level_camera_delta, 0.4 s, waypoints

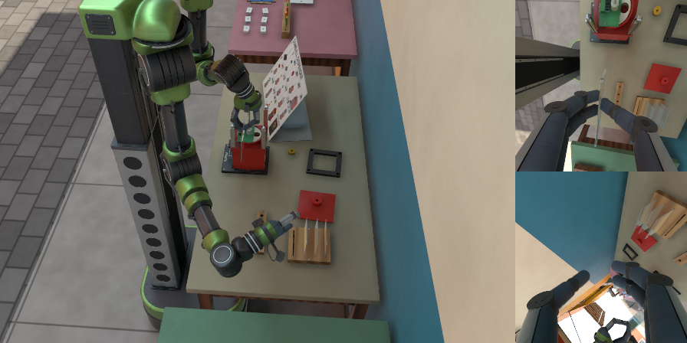R 96 1167 881, 64 36 69, -53 85 5, 31, tips 0 -25 146, 12 23 146, -12 23 146. L -46 1153 1263, -12 99 1, 99 13 -9, 0, tips 0 5 144, 12 -8 146, -12 -8 146. Base. Camera 1538, 0 74 68, 100 0 0

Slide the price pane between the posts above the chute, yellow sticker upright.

R498497508498499499501t500499500i500501500m500500500 L498500508499500500500t500474483i500526486m500525485 B478583500
